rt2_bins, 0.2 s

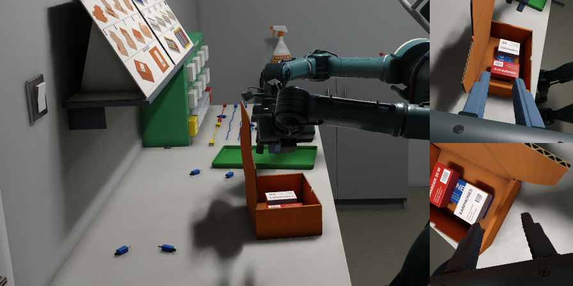R 514 -104 142, 22 38 -90, 59 -79 -19, 50. L 547 231 247, -3 -79 -61, -100 5 0, 29. Base. Camera 823 1620 667, -9 -96 -28, -99 11 -6

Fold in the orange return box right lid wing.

0 129 115 131 138 115 152 142 136 124 138 129 128 128 187 128 128 128
